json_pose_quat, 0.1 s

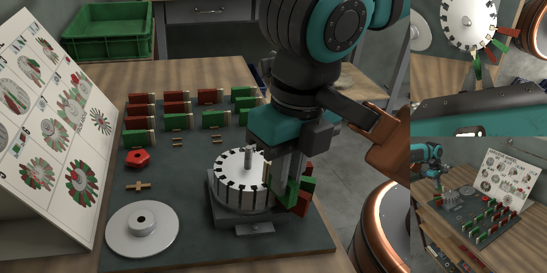R 653 297 123, 0 0 -100, -87 -49 0, 13. Camera 755 647 441, 2 -82 -57, -100 -1 -1
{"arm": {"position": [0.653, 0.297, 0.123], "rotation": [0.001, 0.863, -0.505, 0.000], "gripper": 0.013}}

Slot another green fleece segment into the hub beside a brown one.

{"arm": {"position": [0.653, 0.296, 0.119], "gripper": 0.000}}
